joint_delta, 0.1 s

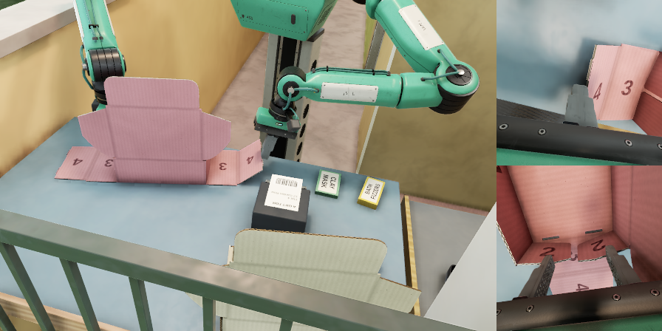R joints 93 29 -118 82 95 -63 -68, 661 -182 866, 3 0 -100, 87 50 3, 70. L joints 55 49 -80 121 55 -75 101, 473 162 838, 18 -17 -97, 46 -86 23, 0. Torso joints 666. Base. Camera 1261 471 1461, -71 -32 -62, -45 89 6

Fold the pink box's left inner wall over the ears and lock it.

R482493495482507500489502 L491497522519454542530500 T499 B500500500
